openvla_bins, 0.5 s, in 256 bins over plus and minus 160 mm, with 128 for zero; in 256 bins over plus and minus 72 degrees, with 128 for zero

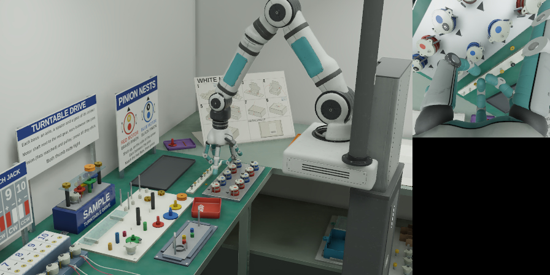R 52 101 2099, 0 94 35, -88 -16 44, 15, tips 0 -16 132, 113 -36 130, 9 13 133, -9 13 132, -109 -35 133. Camera 885, 0 -94 -35

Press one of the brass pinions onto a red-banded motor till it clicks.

96 146 152 129 109 121 24 128 128 128 129 127 126 128 128 128 128 128 128 127 127 127
